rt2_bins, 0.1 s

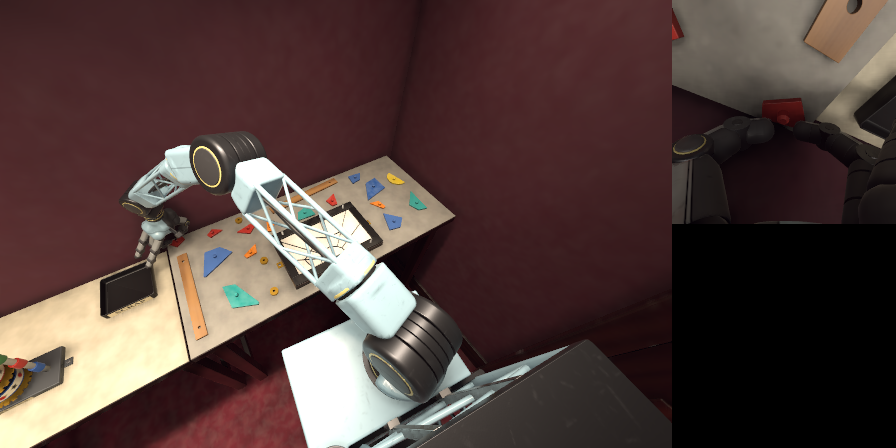R 800 532 869, 18 10 -98, -52 85 -1, 19, tips 0 -23 158, 30 125 157, 0 20 160, -30 125 157. Base. Head -24 52. Camera 8 173 1705, 57 -25 -79, -40 -92 0

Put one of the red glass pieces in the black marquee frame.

0 126 127 130 127 126 119 222 128 128 128 128 128 128 128 128 128 128 128 128 128 128 128 128 128
